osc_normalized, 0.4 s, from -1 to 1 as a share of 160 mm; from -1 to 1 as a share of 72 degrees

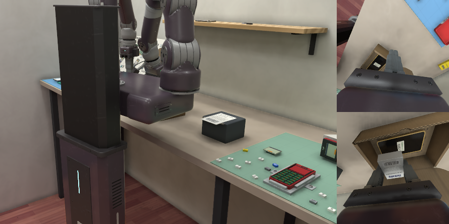R 314 117 961, 34 -6 -94, 18 98 1, 52. L 329 337 1011, 1 -1 -100, 94 35 0, 0. Base. Camera -730 -822 1306, 72 62 -30, 66 -75 2

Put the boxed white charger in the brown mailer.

[0.010, -0.002, -0.065, 0.000, 0.000, 0.000, -0.10, -0.002, -0.001, 0.001, 0.000, 0.000, 0.000, 0.90, 0.000, 0.000, 0.000]
